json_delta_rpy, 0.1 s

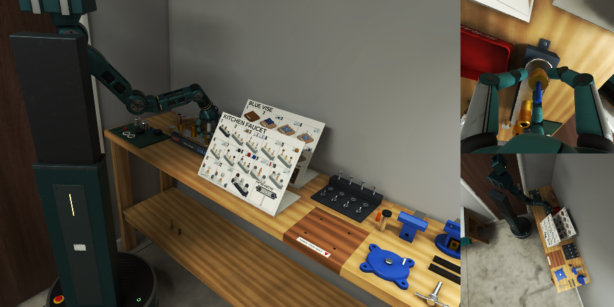R 259 -513 95, 0 0 -100, -55 83 0, 41, tips 0 -28 152, 25 14 152, -26 15 151. Base. Camera -1285 -525 791, 89 -6 -45, -4 -100 5

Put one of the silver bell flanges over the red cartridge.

{"arm": {"grip": 0.29, "middle": {"middle_x": 0.8, "middle_y": -1.0, "middle_z": 0.9}}}
